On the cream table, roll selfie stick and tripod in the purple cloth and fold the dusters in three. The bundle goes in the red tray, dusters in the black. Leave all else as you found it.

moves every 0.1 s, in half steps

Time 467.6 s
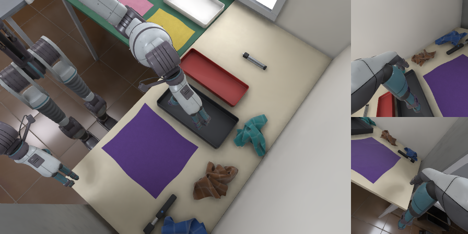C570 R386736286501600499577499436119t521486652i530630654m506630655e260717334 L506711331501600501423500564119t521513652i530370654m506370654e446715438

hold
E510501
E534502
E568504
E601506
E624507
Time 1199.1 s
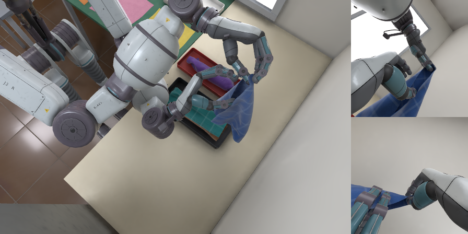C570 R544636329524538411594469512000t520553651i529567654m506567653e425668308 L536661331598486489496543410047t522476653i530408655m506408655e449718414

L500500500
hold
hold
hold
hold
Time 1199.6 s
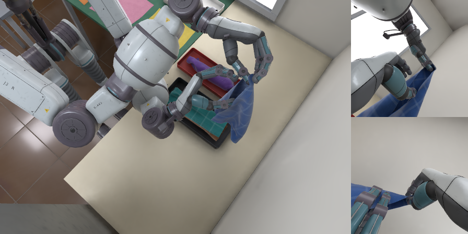C570 R544636329524538411594469512000t520553651i529567654m506567653e425668308 L536661331598486489496543410047t522476653i530408655m506408655e449718414

hold
hold
hold
hold
hold
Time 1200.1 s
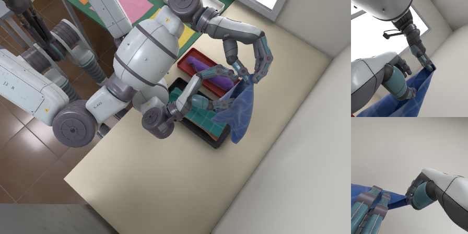C570 R544636329524538411594468512000t520553651i529567654m506567653e425668308 L536661331598486489496543410047t522476653i530408655m506408655e449718414

hold
hold
hold
hold
hold
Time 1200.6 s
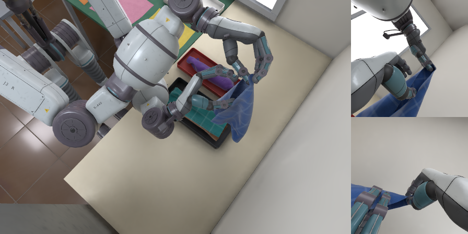C570 R544636329524538411594468512000t520553651i529567654m506567653e425668308 L536661331598486489496543410047t522476653i530408655m506408655e449718414

hold
hold
hold
hold
hold
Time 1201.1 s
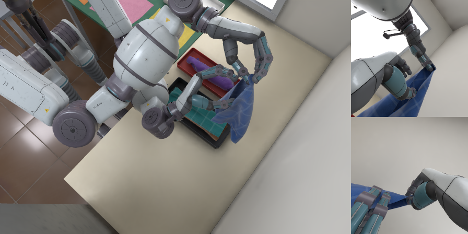C570 R544636329524538411594468512000t520553651i529567654m506567653e425668308 L536661331598486489496543410047t522476653i530408655m506408655e449718414

hold
hold
hold
hold
hold
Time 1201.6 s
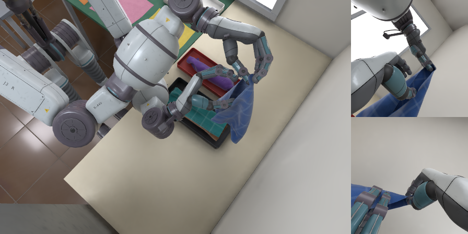C570 R544636329524538411594468512000t520553651i529567654m506567653e425668308 L536661331598486489496543410047t522476653i530408655m506408655e449718414

hold
hold
hold
hold
hold
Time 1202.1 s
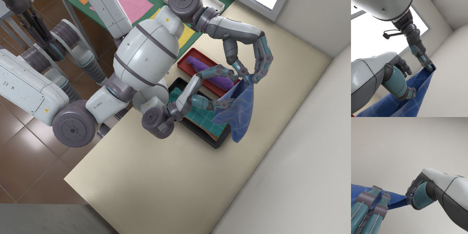C570 R544636329524538411594468512000t520553651i529567654m506567653e425668308 L536661331598486489496543410047t522476653i530408655m506408655e449718414

hold
hold
hold
hold
hold
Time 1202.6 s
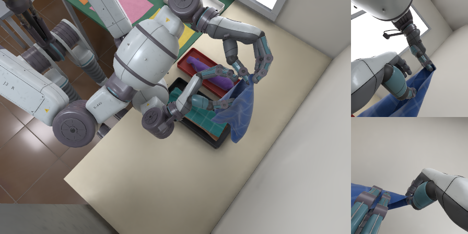C570 R544636329524538411594468512000t520553651i529567654m506567653e425668308 L536661331598486489496543410047t522476653i530408655m506408655e449718414

hold
hold
hold
hold
hold
hold
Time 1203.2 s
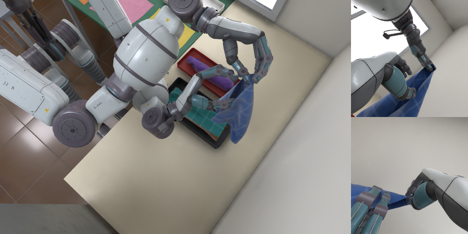C570 R544636329524538411594469512000t520553651i529567654m506567653e425668308 L536661331598486489496543410047t522476653i530408655m506408655e449718414

hold
hold
hold
hold
hold
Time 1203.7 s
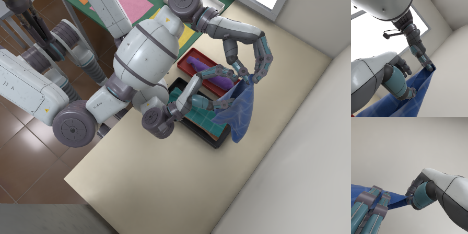C570 R544636329524538411594468512000t520553651i529567654m506567653e425668308 L536661331598486489496543410047t522476653i530408655m506408655e449718414

hold
hold
hold
hold
hold
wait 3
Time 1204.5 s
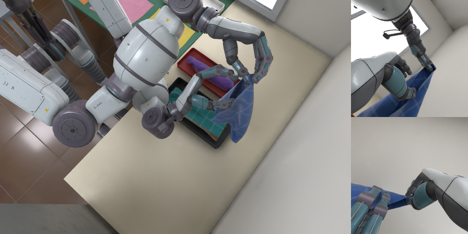C570 R544636329524538411594468512000t520553651i529567654m506567653e425668308 L536661331598486489496543410047t522476653i530408655m506408655e449718414

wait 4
L500500500500498500500
L500500500500494500500i500501500
L499500498500490500500
L499500496500488500500t500499500
L499502496498486501500i500501500m500501500
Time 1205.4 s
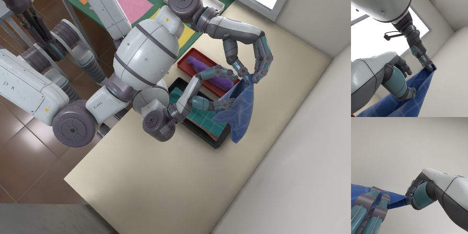C570 R544636329524538411594468512000t520553651i529567654m506567653e425668308 L536661331599486494501543410047t522476653i530409655m506408655e448717411

L499500498497486499500i500501500m500502500
L499500498498486501500t500497500i500503500
L499502498500486500500t500499500i500501500
L499502498500486500500
L499500498500486500500t500499500i500501500m500501500
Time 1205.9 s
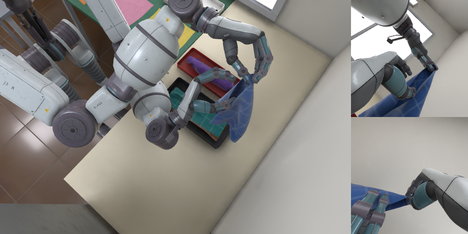C570 R544636329524538411594469512000t520553651i529567654m506567653e425668308 L536662331599485507512542410043t522474653i530411655m506410654e448715404

L502500499498486501500i500501500
L502502499498486501500m500502500
L503502501498488501500t500497500i500502500m500501500e516486484
L503500503498488501500t500499500i500501500m500501500e525484491
L504502505498488501500t500498500i500502500m500501500e528484494
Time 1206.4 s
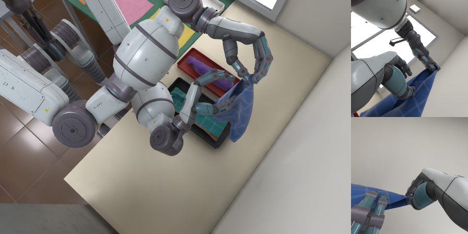C570 R544636329524538411594468512000t520553651i529567654m506567653e425668308 L536662331597486518522541412039t522472653i530413655m506412654e451711399

L504502505500488500500i500501500m500502500
L503502503500488500500t500497500i500502500m500501500
L503502503500488500500t499499500i500501500m500501500
L501500504498490501500
L500502506498492501500m500501500
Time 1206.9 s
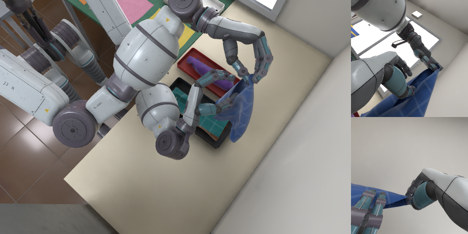C570 R544636329524538411594468512000t520553651i529567654m506567653e425668308 L537662333595485527531541414035t522470653i530414655m506413654e454708396

L497502510
L494502513t500499500i500501500m500501500
L494502513
L493502511m500501500
L493504511e503504514
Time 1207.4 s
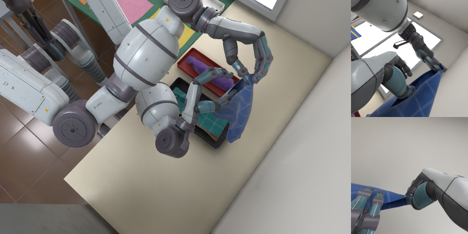C570 R544636329524538411594469512000t520553651i529567654m506567653e425668308 L536663336594486530533540414034t521469653i530415655m506415654e453709397

L493504511
L494502508
L496504506
L499502503
L501500502
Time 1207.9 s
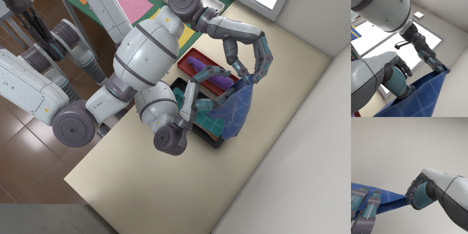C570 R544636329524538411594469512000t520553651i529567654m506567653e425668308 L535664337594486530533540414034t521469653i530415655m506415654e453710400

hold
hold
hold
hold
hold
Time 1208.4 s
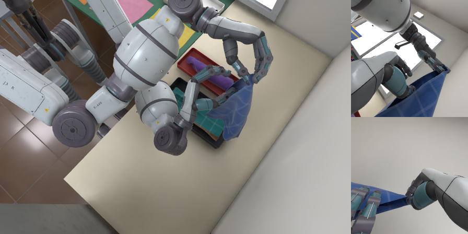C570 R544636329524538411594469512000t520553651i529567654m506567653e425668308 L535663338594486530533540414034t521469653i530415655m506415654e453710400

hold
hold
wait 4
L498504501t500499500i500501500m500501500
L498508501500502500500
L497516499t500496500i500502500
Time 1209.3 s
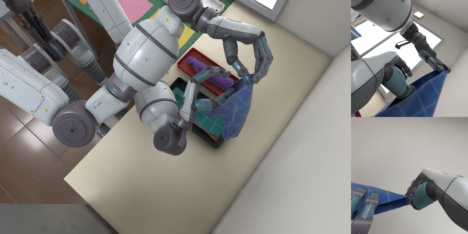C570 R544636329524538411594469512000t520553651i529567654m506567653e425668308 L534665338595486529532540414032t521468653i530416655m506416654e453711400

L496518499500504500500t500499500i500501500m500501500
L496522499500504500500
L496522499500504500500t500501500m500501500
L496522499500504500500
L494522500500504500500
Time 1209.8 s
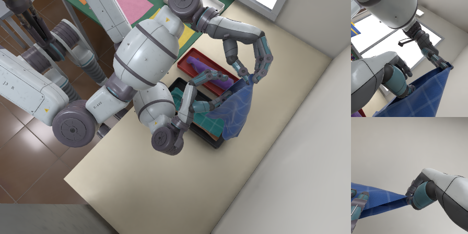C570 R544636329524538411594468512000t520553651i529567654m506567653e425668308 L533670337596486526529540413030t521467653i530417655m506417654e451712402

L494522500500504500500t500499500i500501500
L496520499500504500500
L496520499500504500500m500501500
L496522499500504500500
L496522499498504501500
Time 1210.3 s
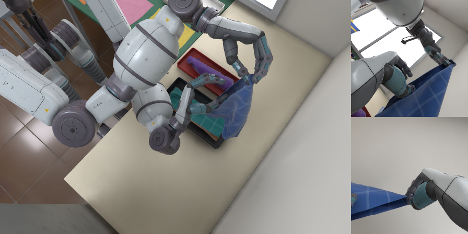C570 R544636329524538411594469512000t520553651i529567654m506567653e425668308 L532675337596486522526540412028t522467653i530418655m506418654e449714404

L496520499
L494518500499504503500t500499500
L494520500499504503500
L494520502496504501500
L496520501
